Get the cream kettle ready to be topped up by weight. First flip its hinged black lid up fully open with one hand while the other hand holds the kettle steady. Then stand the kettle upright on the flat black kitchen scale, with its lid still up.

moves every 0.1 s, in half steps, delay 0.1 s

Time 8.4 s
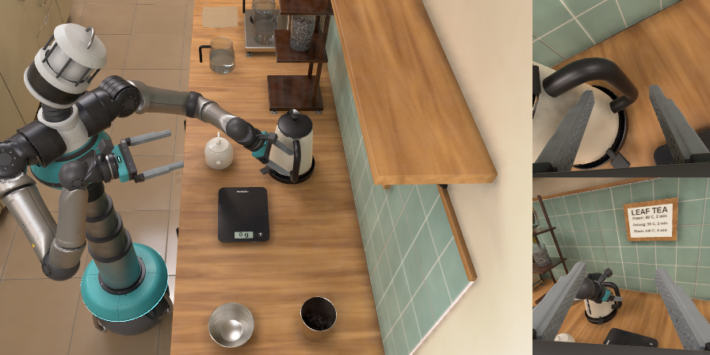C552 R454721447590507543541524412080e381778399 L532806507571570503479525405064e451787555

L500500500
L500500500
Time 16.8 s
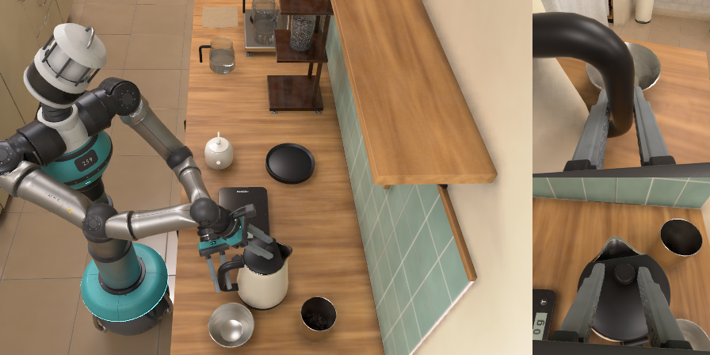C552 R515790417570571500499500400038e407760420 L482822401526550417407492465023e442807512

hold
hold
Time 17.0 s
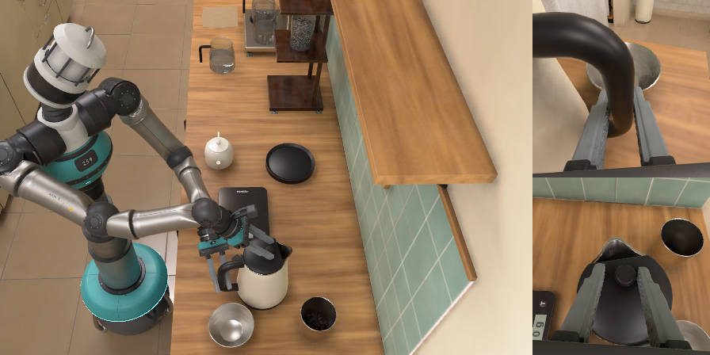C552 R515791417570571499499501400035e407760421 L482822401526550417407492465023e442807512

hold
R500500500500500500465
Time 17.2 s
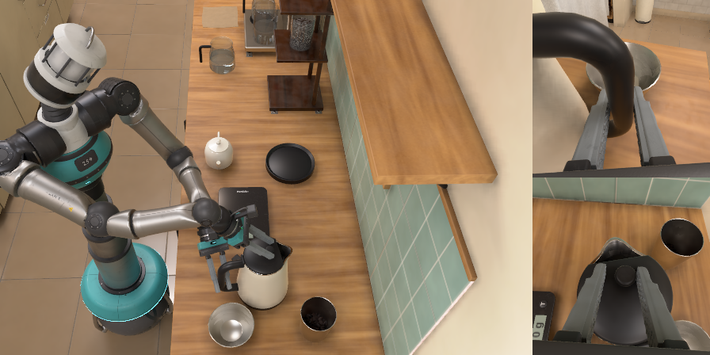C552 R515790417570571499498500400035e407760421 L482822401526550417407492465023e442807512

hold
hold
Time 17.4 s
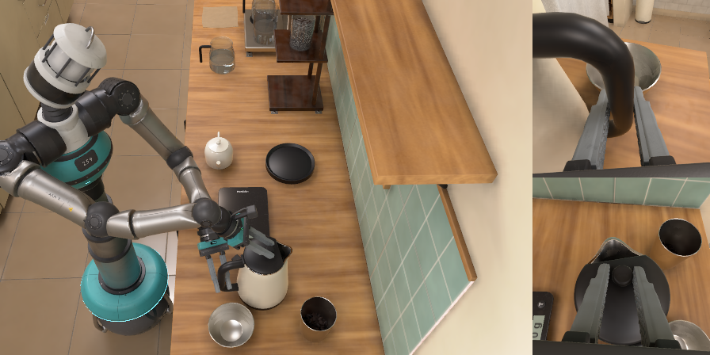C552 R515790417571571499498500400023e407760421 L483822401526550417407492465023e442807512

R500502508500498500500
hold
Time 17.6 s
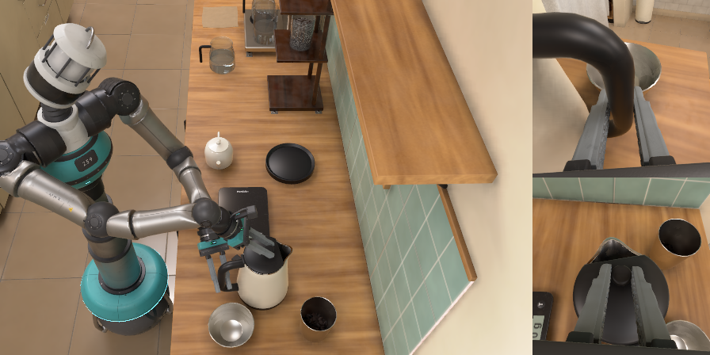C552 R515790417571571499498500400023e407760421 L483822401526550417407492465023e442807512

hold
R499500506
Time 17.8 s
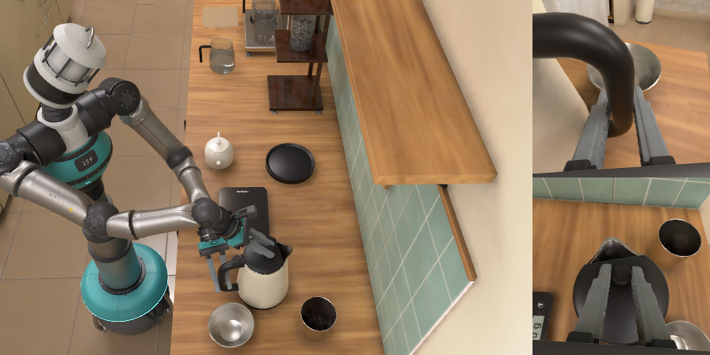C552 R515790417571571499498500400023e407760421 L483822401527550417407492465023e442807512

R499498506502498500500
R497492503504498501500
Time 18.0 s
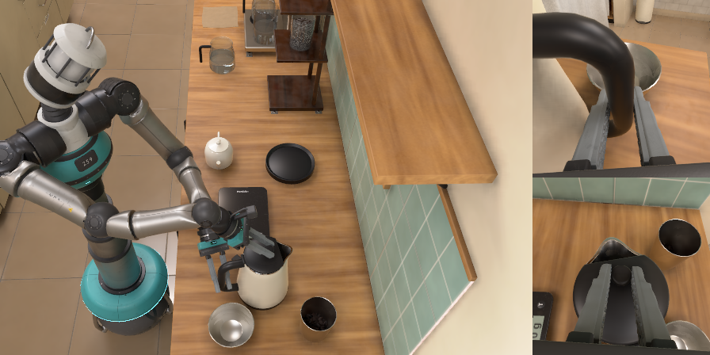C552 R515790417571571499498500400023e407760421 L483822401527550417407492465023e442807512

R493486502506498501500
R491478502508498500500
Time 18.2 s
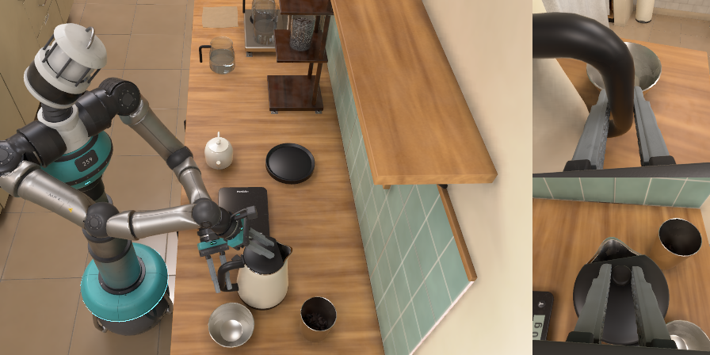C552 R515790417570571500499501400023e407760420 L483822401527550418407492465023e442807512

R488470499510498500500
R483460496513498499500
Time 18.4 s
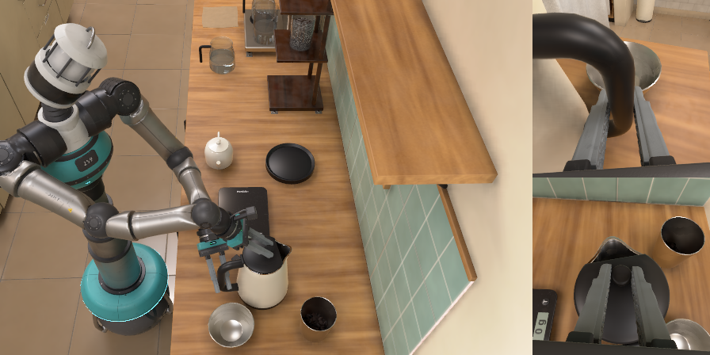C552 R514787417570571504500505400023e406759419 L483822401526550418407491465023e442807512

R475470494514496503500
R467472494514492503500
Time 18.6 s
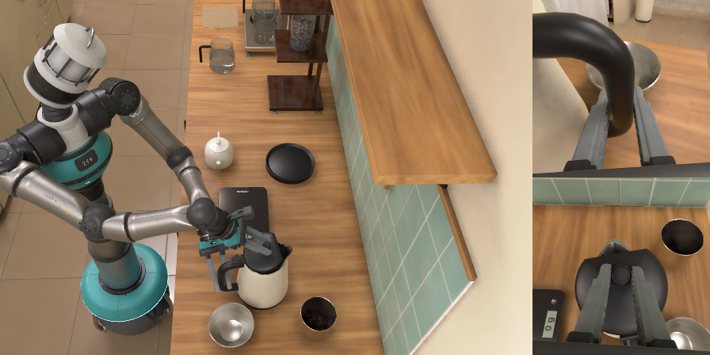C552 R512784416570571508501511401023e405758416 L482822401526550418407492465023e442807512

R459472492516490504500
R451478490516486504500
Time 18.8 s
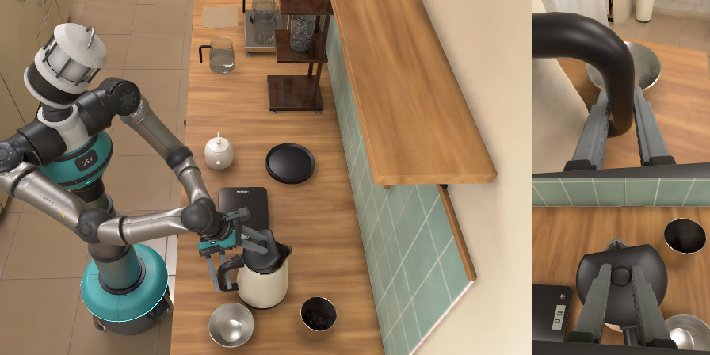C552 R509781415570570513504515401023e404759415 L482822401526550418407492465023e442807512

R447486489514484503500e475520469
R449496491512484503500
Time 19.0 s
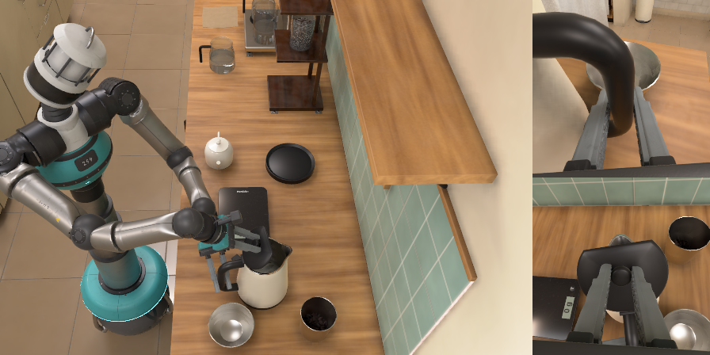C552 R504777414569569521510520403023e401759411 L482822401526550417407492465023e442807512

R454502493508486502500
R462508495506488501500
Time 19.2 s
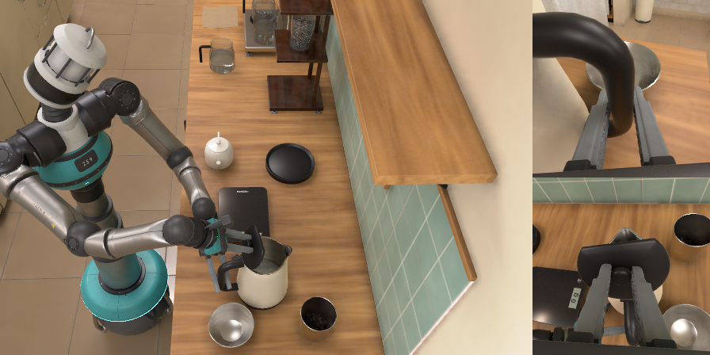C552 R499776413568568528515524404023e398762408 L482822402526550417407492465023e442808512

R472510497504492499500
R482512500505494497500
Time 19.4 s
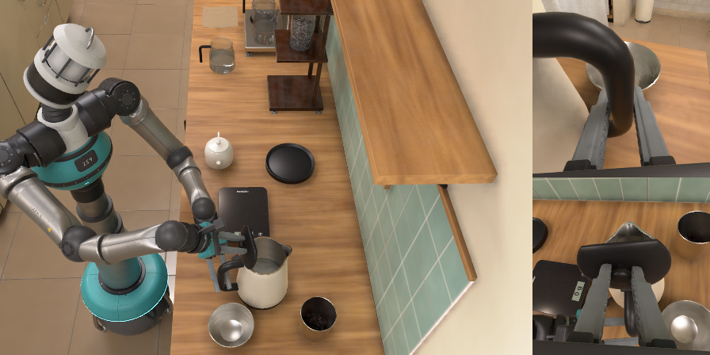C552 R495776412568566532520525405023e394765404 L482822402526550417407492465023e442808512

R489510501503498497500
hold
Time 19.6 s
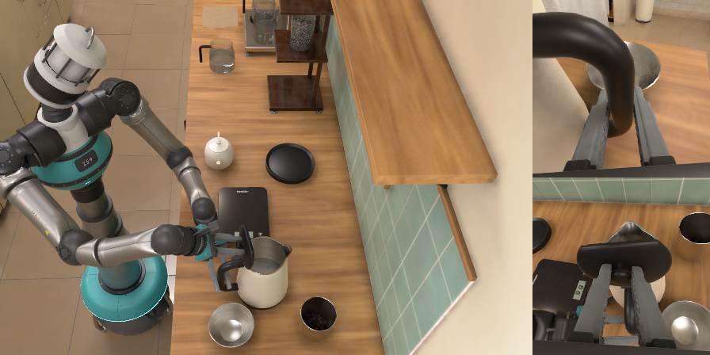C552 R494776412570564533521525406023e393767404 L482822402527550418407492465023e442808512

R494510500501498502500
hold
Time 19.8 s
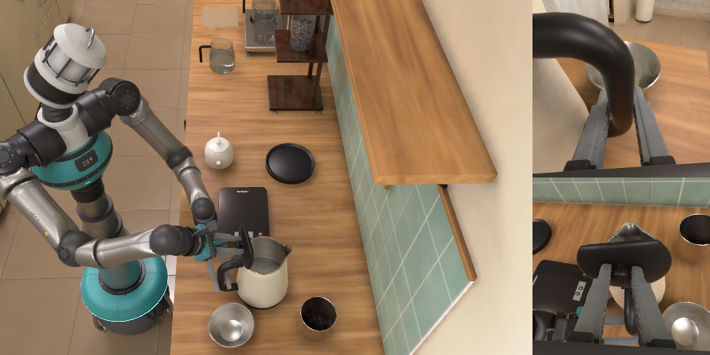C552 R494776412570563533522525406023e393767404 L482822402527550418407492465023e442808512

hold
R500500500500500500500 L500500500500500500500
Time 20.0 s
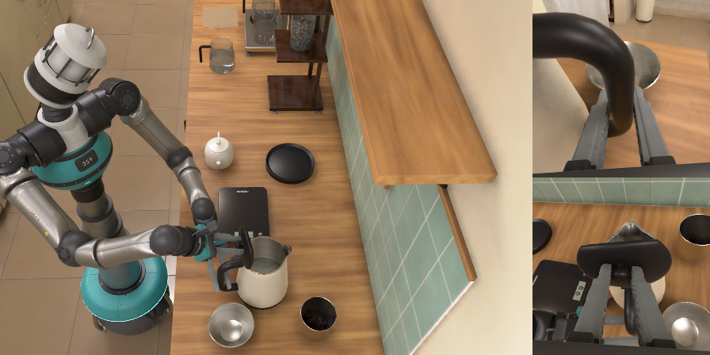C552 R494776412570563533522525406023e393767404 L482822401527550418407492465023e442808512

hold
hold
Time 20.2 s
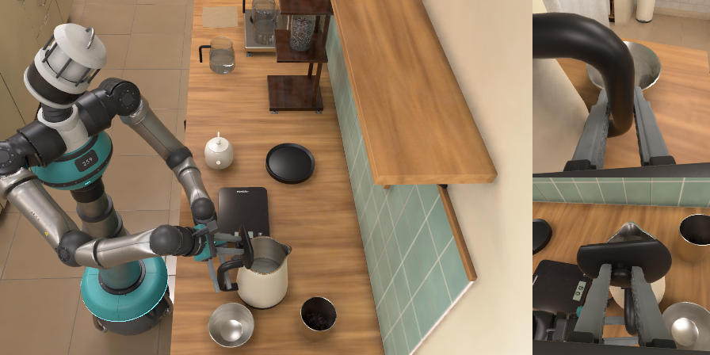C552 R494776412570563533522525406023e393767404 L482822401527550418407492465023e442808512

hold
hold
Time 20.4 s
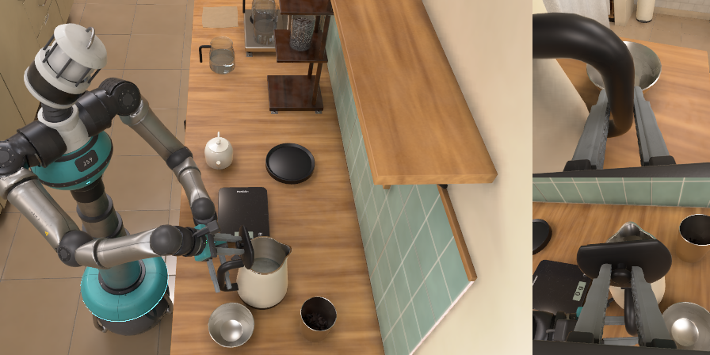C552 R494776412570563533522525406023e393767404 L482822401527550418407492465023e442808512

R500500500
hold
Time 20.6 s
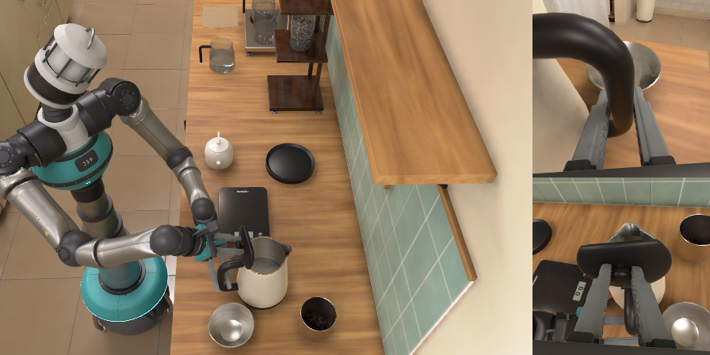C552 R494776412570563533522525406023e393767404 L482822401527550418407492465023e442808512

hold
hold
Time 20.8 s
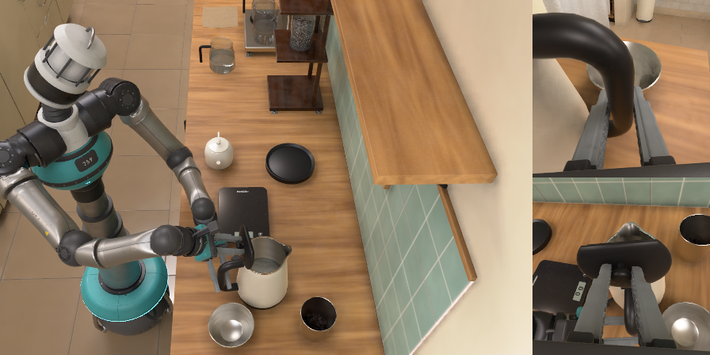C552 R494776412570564533522525406023e393767404 L482822401527550418407492465023e442808512

R498500501500500500517 L500500500500500500520
hold
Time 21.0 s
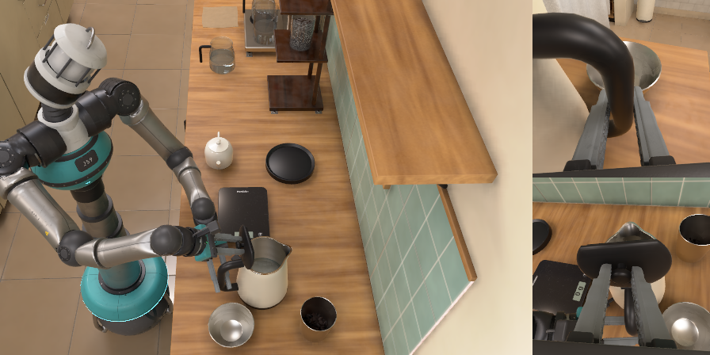C552 R494776412570564533522525406025e393767404 L482822401527550418407492465028e442808512

hold
hold
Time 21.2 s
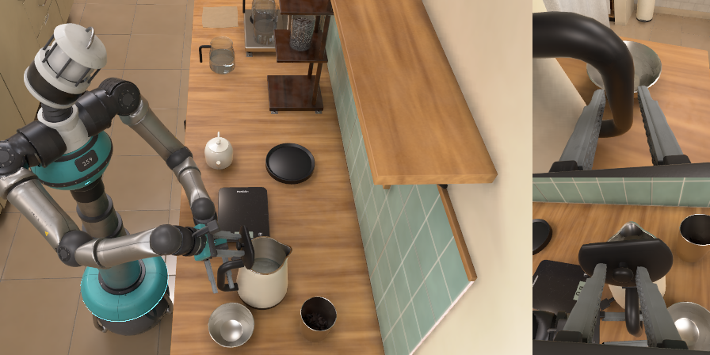C552 R494776412570563533522525406039e393767404 L482822402527550418407492465042e442808512

R500500498500500500512 L500500500500502500500
R493500496500500502500 L500500500505508495500
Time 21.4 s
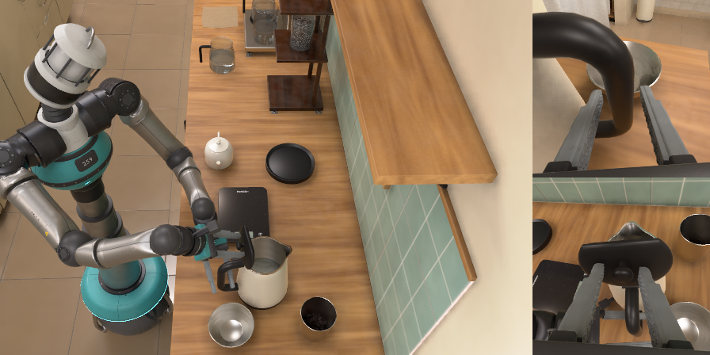C552 R494776412570564533522525406049e393767404 L482822402527550418407492465043e442808512

R484498492501500504513 L500500502514516487500
R472486487 L501502502517520480500
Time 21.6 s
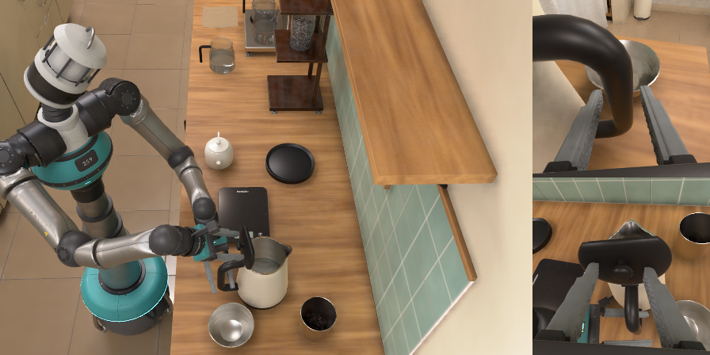C552 R492776411569565533521526406061e392767403 L482822402524553419405498470043e445806512

R466472481499500504506 L500504502520522478500
R454468470497502503500 L500502502520522478500
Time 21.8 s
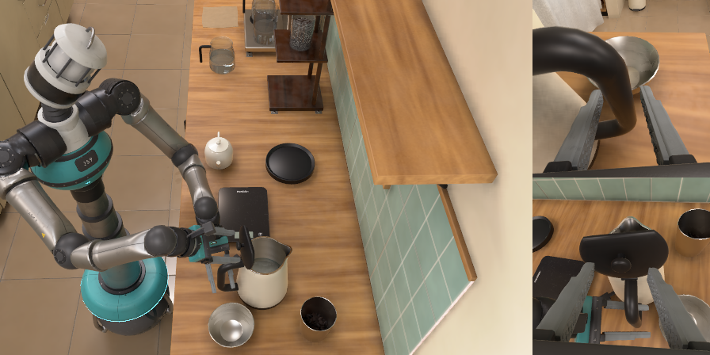C552 R488773409568565533521526406067e390767401 L482823402522557421403508478043e448803512

R445468464498504501506 L500502502518522476500
R436472453496508501500 L500504502518520476500
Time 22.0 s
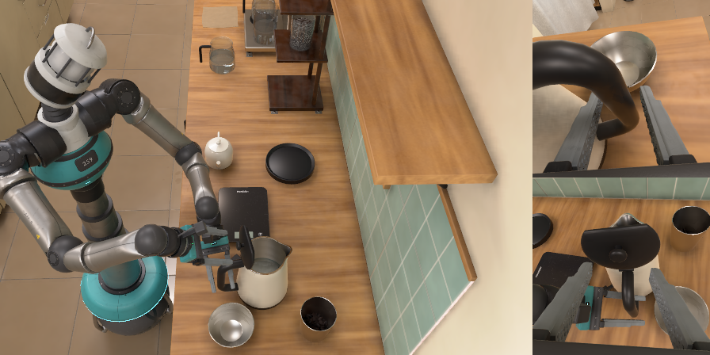C552 R483769405568566531519525405073e386766397 L482823402521560423402518487043e451801512

R427474447494512500505 L500502502520520478500
R423476444494512500500 L501502502520522478500
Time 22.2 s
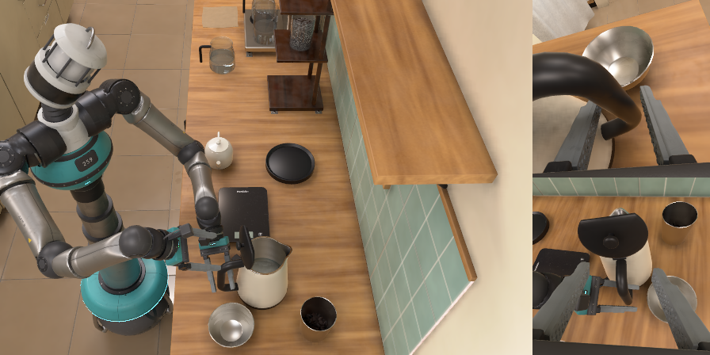C552 R475766399570567526515522404078e380767393 L482823402521564426404527496043e453799511

R423476444494512500500e446504470 L500502502518522478500
R427476445494512500500e451502475 L500502502518520478500
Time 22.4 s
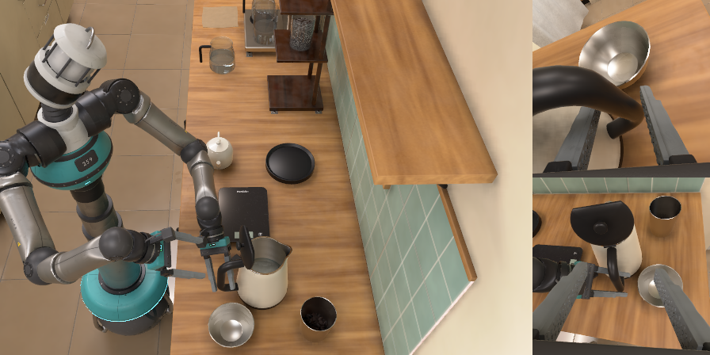C552 R466764393571567521510520402078e374767390 L482823402520567429407535506043e455797510

R432478450494510500500 L501500502518518478500
R448484462496508501500 L503496503512512486500
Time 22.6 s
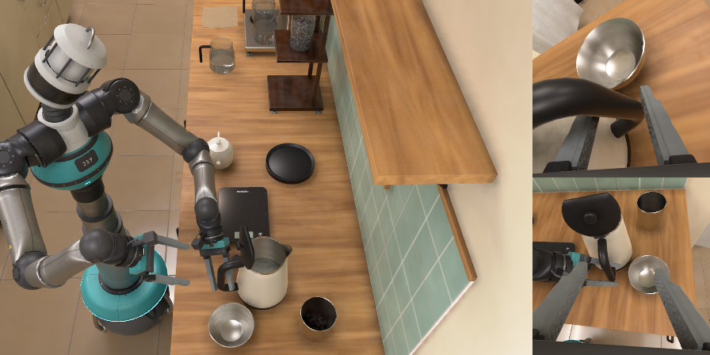C552 R460762389571568517507518402078e371767388 L482823402521569431409540513043e456796510

R467490475 L503488503
R486496488500502502500 L502476507501502496500
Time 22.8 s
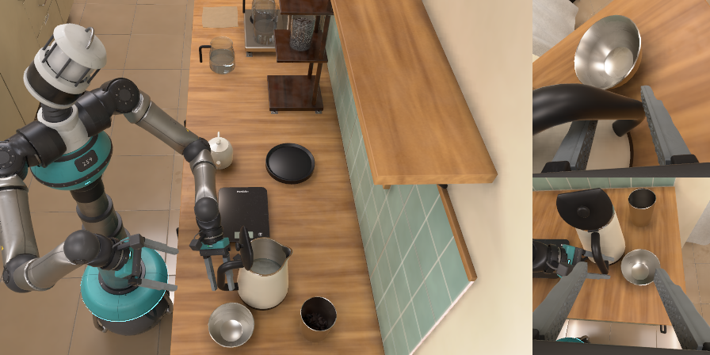C552 R455760385572568514504516401078e366767386 L482823403520571432411542518045e457794509

R495498495 L497462512501504496497
L491450529500506494506
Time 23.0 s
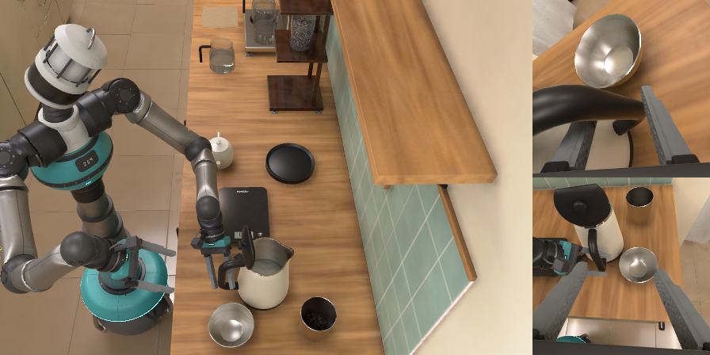C552 R454760384571569514504516401078e365767386 L482822404518571432411541518046e458794510

L488448549500508490504
L486448573501512488500
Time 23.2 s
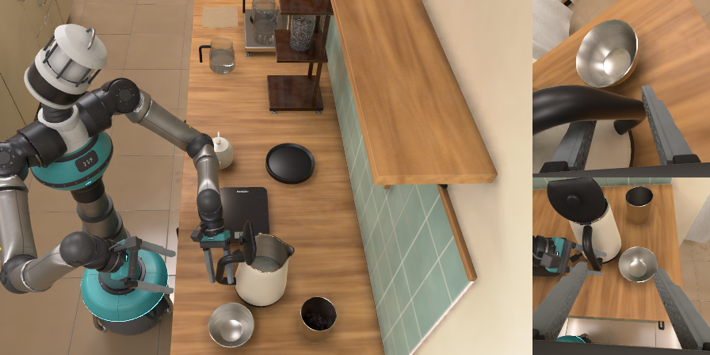C552 R454760384571569514504516401078e365766386 L480818407515571432410539521047e459792512

L482456586500514490500
L481470594500516490500
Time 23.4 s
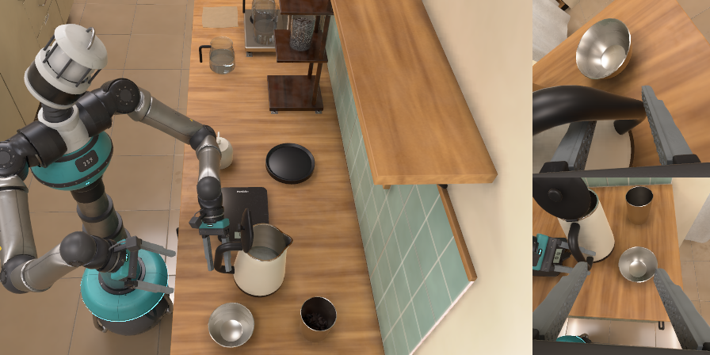C552 R454760384571569514504516401078e365766386 L479813416512571431412539525047e461790519

L478482596500516490500
L480486596500516490500
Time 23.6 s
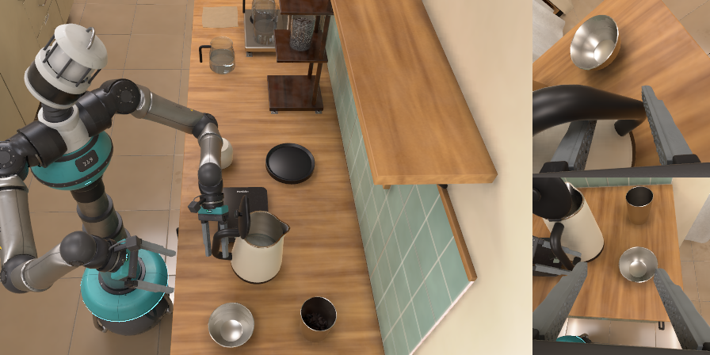C552 R454760384571569514504516401078e365766386 L476812428507571430413539531047e462786536

L480490596500516490500
R498498501 L482490598500516490500
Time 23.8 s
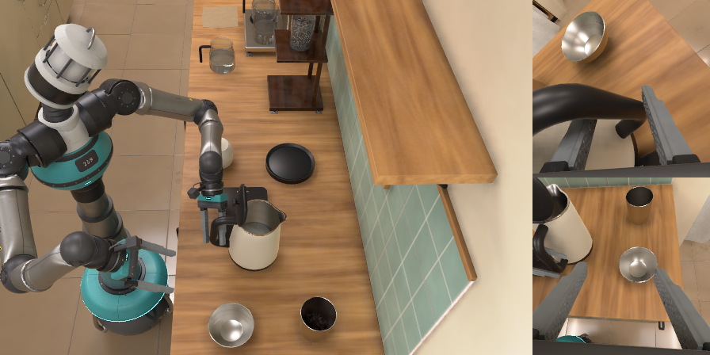C552 R454760384571569514504516401078e365766386 L473811439503571430415539536047e461780547

L482490598501518488500
L484490589499516487500
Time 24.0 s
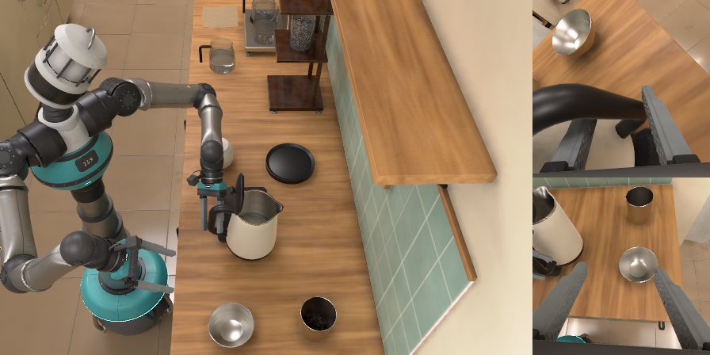C552 R454760384571569514504516401078e365766386 L472811447500571429417539539047e460776553

L486492579499514489500
L485492575500516490500
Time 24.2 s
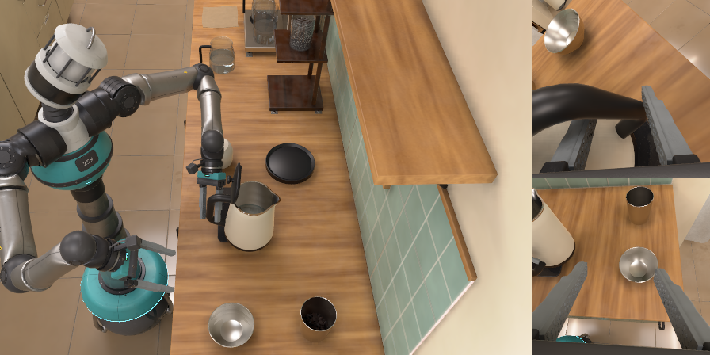C552 R454760384571569514504516401078e365766386 L469811458495570429420540545047e457756566

L490494574500514490500
L496498575501512488500
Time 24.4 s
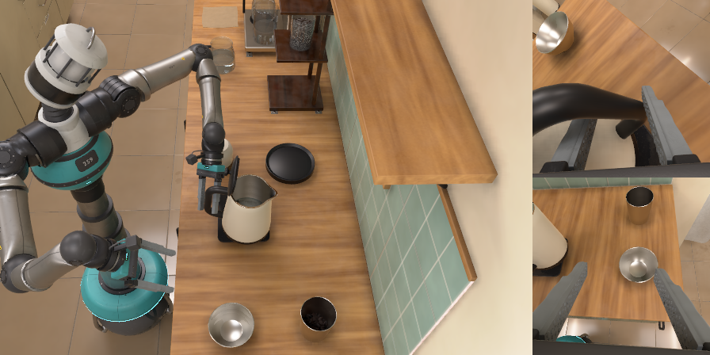C552 R454760384571569514504516401078e365766386 L467811464491570429422539549046e457748567

L503502577501508488500
L506504574499508487500
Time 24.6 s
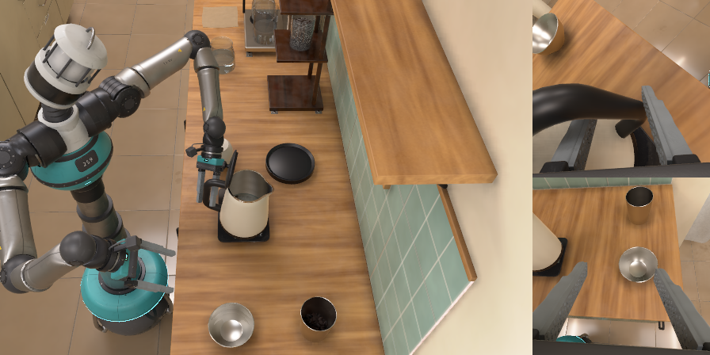C552 R454760384571569514504516401078e365766386 L465812473488570430425539553046e454733569

L503508563499508487500
L499508547
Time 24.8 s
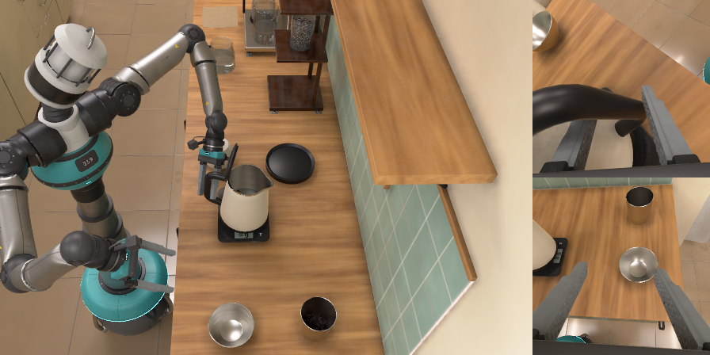C552 R454760384571569514504516401078e365766386 L465813478487570430426540554046e452732571

L498506532500504490500
L499502520
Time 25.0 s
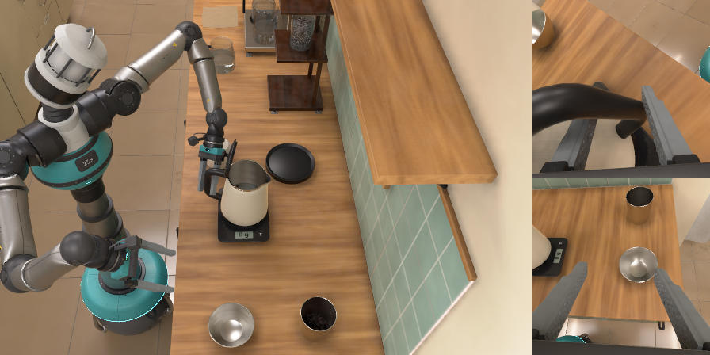C552 R454760384571569514504516401078e365766386 L465815483485570431427540556046e449731573

hold
L503494503499502489500
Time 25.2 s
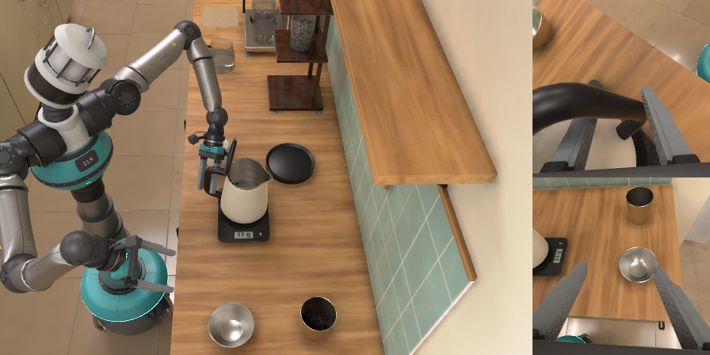C552 R454760384571569514504516401078e365766386 L464816484485570431428540556046e449731573

R498500500
hold
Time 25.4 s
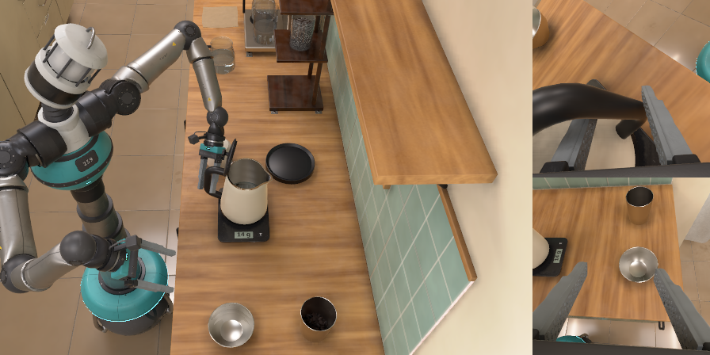C552 R454760384571569514504516401078e365766386 L465816484485571431428540557046e449731573

hold
hold
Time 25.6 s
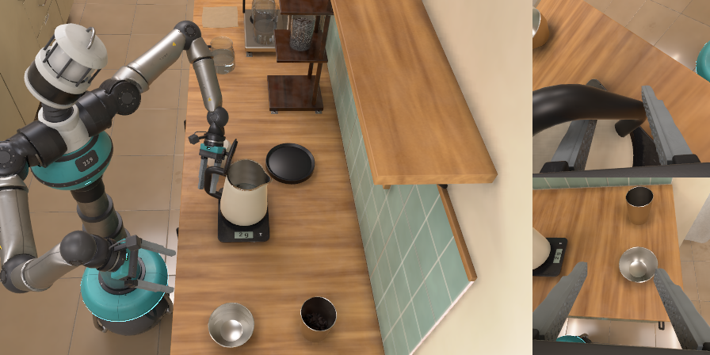C552 R454760384571569514504516401078e365766386 L465816484485571431428540557046e449731573

hold
R496500499 L502492499
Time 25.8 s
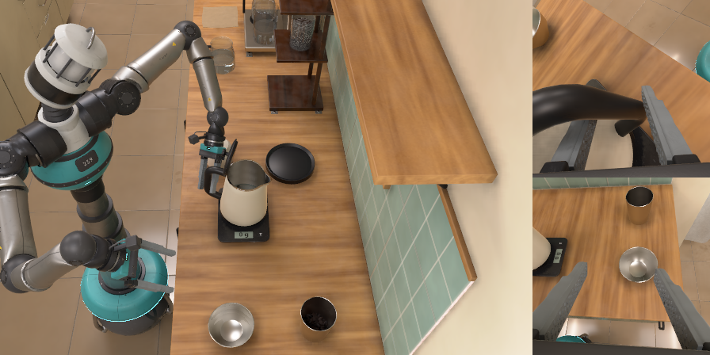C552 R454760384571569514504516401078e365766386 L465816484485571431428540557046e449731573

hold
hold
